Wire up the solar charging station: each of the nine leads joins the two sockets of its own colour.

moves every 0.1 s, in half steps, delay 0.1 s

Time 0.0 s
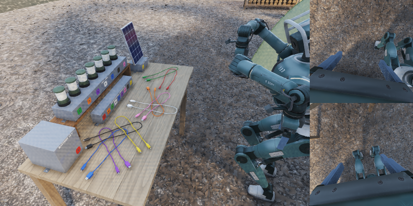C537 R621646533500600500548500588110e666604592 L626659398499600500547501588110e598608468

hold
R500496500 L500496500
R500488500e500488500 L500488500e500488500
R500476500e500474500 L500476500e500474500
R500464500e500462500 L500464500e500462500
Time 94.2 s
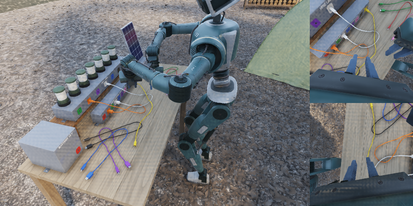C537 R495662504500593463400500502029e517604596 L465646490494589546599500513025e522602412

R497500501
hold
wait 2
B500501500
B500504500
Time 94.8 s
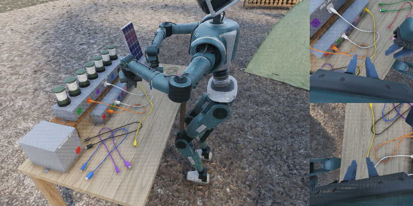C537 R494662504500593463400500502029e517604596 L465646490494589546599500513025e521602412

B500508500
B500512500
B500517500
B501521500
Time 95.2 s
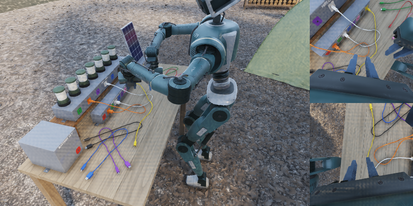C537 R493662500500593463400500502029e515604592 L464646486494589546599500513025e520602408

B501525500
B502528500
B501531500
B501533500
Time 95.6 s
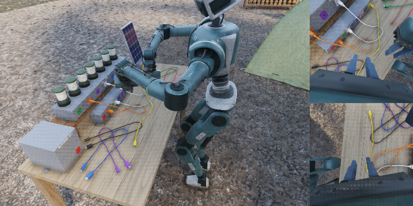C537 R489662489500593463400500502029e511604581 L460646475494589546599500513025e516602397

B501536500
B502538500
B502539500
B502539500
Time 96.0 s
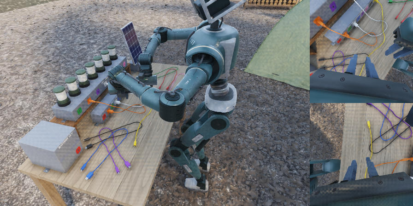C537 R483662475500593463400500502029e506604566 L454646460494589546599500513025e511602382

B502540500
B502540500
B502539500
B502538500
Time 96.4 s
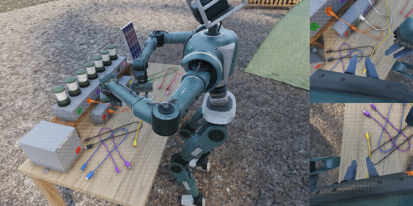C537 R478662459500593463400500502029e500604551 L449646445494589546599500513025e505602367

B501536500
B501534500
B501531500
B502529500
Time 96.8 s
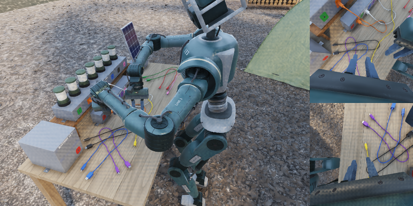C537 R473662446500593463400500502029e495604537 L444646431494588546599500513025e500602353

B501526499
B501522500
B501517500
B501513500
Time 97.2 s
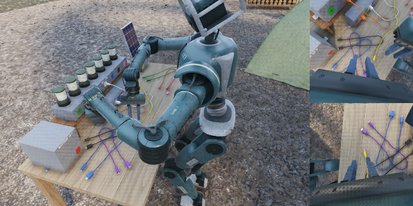C537 R470662437500593463400500502029e492604529 L440646422494588546599500513025e497602344

B500510500
hold
hold
hold
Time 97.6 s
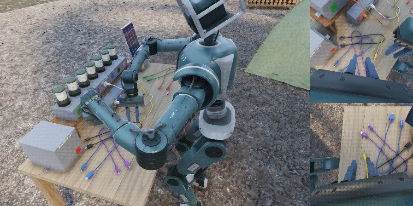C537 R469662434500593463400500502029e491604526 L440646420494588546599500513025e496602342

hold
hold
hold
hold
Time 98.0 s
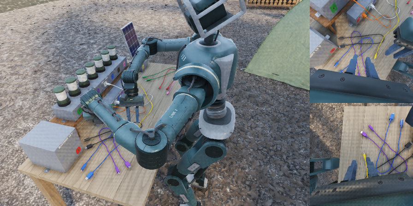C537 R469662434500593463400500502029e491604526 L440646420494589546599500513025e496602342

R500508500
R500522500
R500546500
R500568500
R498582499
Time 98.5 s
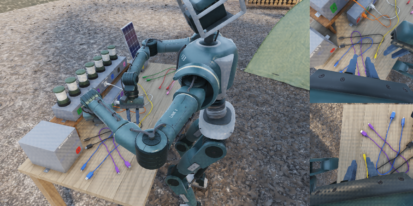C537 R469668435500593463400500502029e492609526 L440646420494589546599500513025e496602342

R499586497
R499572497e505532491
R498554499
R497532501
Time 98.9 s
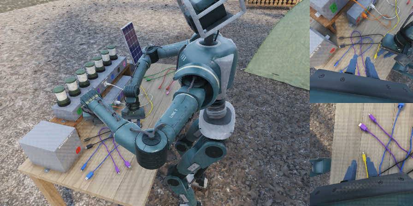C537 R469684434500593463400500502029e492616523 L440646420494589546599500513025e496602342

R500516500
R501506498
hold
R500500500
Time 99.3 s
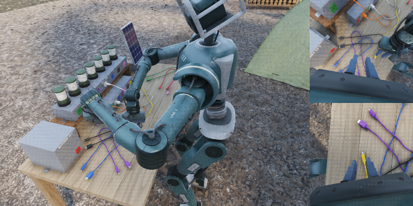C537 R469688434500593463400500502029e493618523 L440646420494589546599500513025e496602342

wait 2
R498504499
R498512499
R496526498499502502500
R492538498
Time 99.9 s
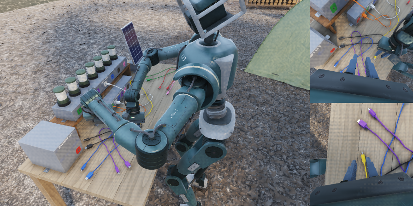C537 R468689434500593463400500502029e493619522 L440646420494589546599500513025e496602342

R493544496
R495542497500502500500
R496534498
R497524501
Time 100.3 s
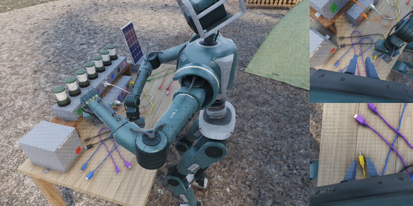C537 R467698433498593463400500503029e494625520 L440646420494589546599500513025e496602342

R500514500
R500508500
hold
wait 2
R500506500500500500472
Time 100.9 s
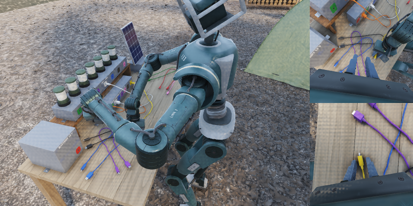C537 R467700433498593462400499503028e495626520 L440646420494589546599500513025e496602342

hold
hold
hold
hold
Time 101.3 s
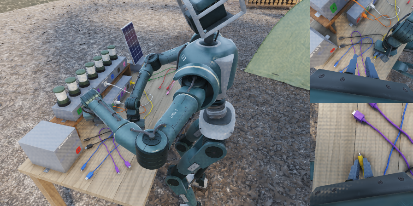C537 R467700433498593462400499503012e495626520 L440646420494589546599500513025e496602342

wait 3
R499502502
R500494504
R501474512
R502454523e492464532
R505442543
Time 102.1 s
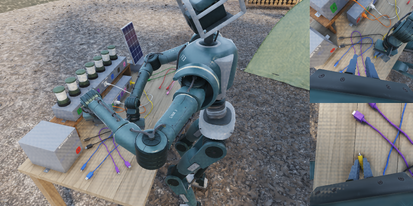C537 R467697435498593462400499503012e494622524 L440646420494589546599500513025e496602342

R508438558500502500500
R514446573500506500500
R519460582500510500500
R526478590500514500500e523474591
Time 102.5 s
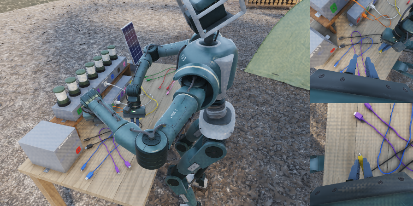C537 R469685448496593462400499506012e495614540 L440646420494588546599500513025e496602342

R529490593498516499500e531478592
R530496599501518498500e538480592
R530496599501518498500e547488592
R530494599501518498500e554486588
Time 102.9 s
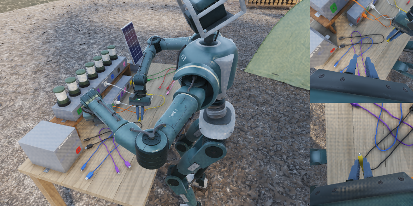C537 R475682467492592463402499519012e503610559 L440646420494589546599500513025e496601342

R531498597500518500500e560484585
R531498597500520500500
R531496597500520500500
R530496599501518498500
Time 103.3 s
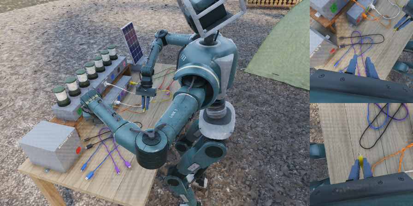C537 R482682488487592464405499532012e517608577 L440646420494588546599500513025e496602342

R528496598501518498500
R530496599501518498500
R530496599500520500500
R530496599500520500500e603484544
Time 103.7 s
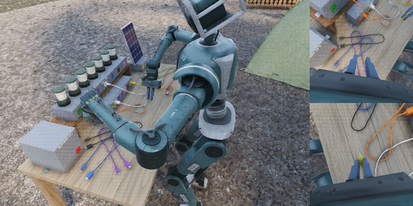C537 R488681509482592466410499544012e537606590 L440646420494588546599500513025e496602342

R528496598500518500500
R526498599500516500500
R526498599500516500500
R522500601501514498500
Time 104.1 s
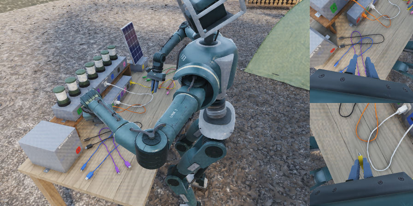C537 R494680529478592468417499556012e560604596 L440646420494588546599500513025e496601342

R520500600503512499500
R519500602502512501500
R519500602500514500500
R519502602500514500500
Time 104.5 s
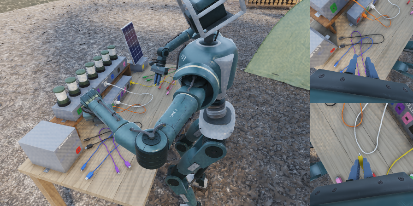C537 R499680550475592471423499563012e578604596 L440646420494588546599500513025e496601342

R520502600500512500500
R520500600500512500500
R519500602500512500500
R519500602502512501500
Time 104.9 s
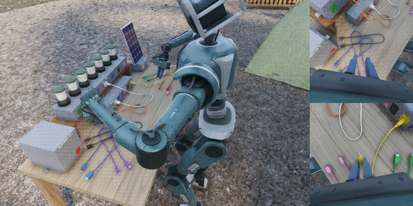C537 R503680571473592473429500570012e589604594 L440646420494589546599500513025e496601342

R519502602501512498500
R519500602501512498500
R519500602500514500500
R521502603502514501500
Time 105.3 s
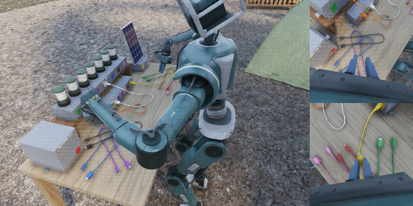C537 R508680593471592475435500576012e593603593 L440646420494589546599500513025e496601342

R519502599502514501500
R510500590500518500500
R496502574500528500500
R473506549500544500500
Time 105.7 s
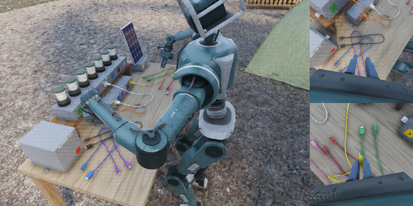C537 R511680613468592479445500583012e591603593 L440646420494589546599500513025e496601342

R451508522501560498500
R436508503501570498500
R428508492500574500500
R427512489498574499500e450498510 Le500502500
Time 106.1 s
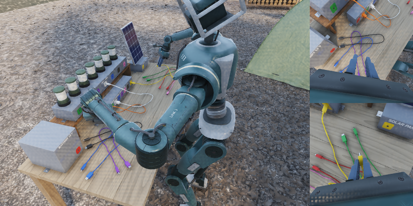C537 R500682617463593495485499599012e585604595 L440646420494589546599500513025e496601342

R429516489498568499500e437496513
R440518494499550502500e437496508 Le500504500
R453520500499532502500
R468516506500518500500
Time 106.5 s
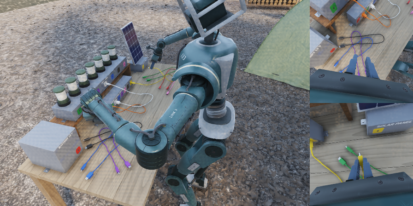C537 R487685615463592510526500597012e573603597 L440646420494589546599500513025e496602342

R478512504
R484504505
R489500503
hold
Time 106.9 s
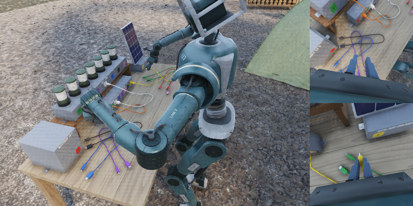C537 R482687616464592513531499595012e568604597 L440646420494589546599500513025e496602342

hold
R500500500
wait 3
R502504510
R504508522
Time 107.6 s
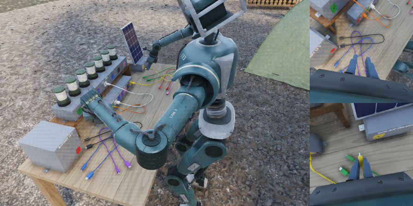C537 R481687617464592513531499595012e568604597 L440646420494589546599500513025e496602342

R507514539
R507518556
R506520564500502500500
R502518562
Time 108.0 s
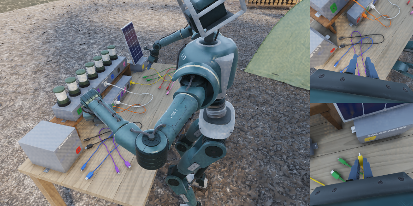C537 R483691627464593512532500595012e565606596 L440646420494589546599500513025e496602342

R491514549
R479510536
R473504522e460502495
R477502513e468504497
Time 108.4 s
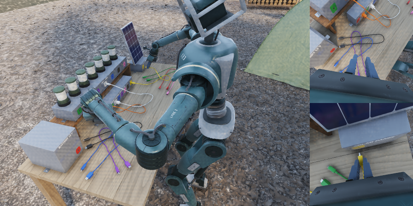C537 R480693635464593512532500595012e558608596 L440646420494589546599500513025e496602342

R478498509e475504496 Le498496499
R478500507
R478500509501500503500
R471500512502500505500
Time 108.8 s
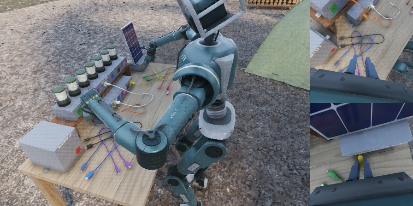C537 R477693636465593512531500595012e553609595 L440646420494588546599500513025e496602342

R469500511504502506500
R469500511
R474500511504502506500
hold
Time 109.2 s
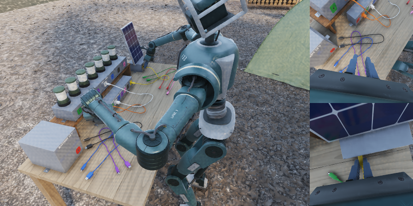C537 R475693637465593512531500595012e551610594 L440646420494588546599501512025e496602342

hold
R483500507
R491502504504502506500
R497502501503502504500
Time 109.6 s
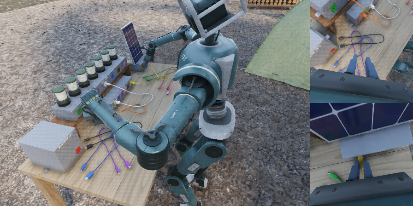C537 R475693637465593512532500595012e552610595 L440646420494588546599500513025e496602342

R503500499502500501500
R505500498500500500500
hold
hold
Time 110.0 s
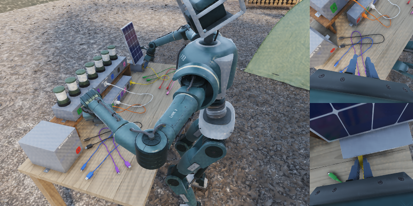C537 R475693637464592513532499595012e553609595 L440646420494589546599500513025e496602342

R497502501
R492502503
R495502502
R500502500500500500513
hold
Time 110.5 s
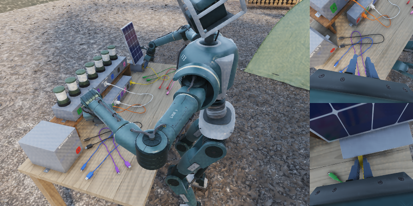C537 R475693637465593512532499595012e553610595 L440646420494589546599500513025e496602342

hold
hold
hold
hold
R503492499 L500502496500492500500
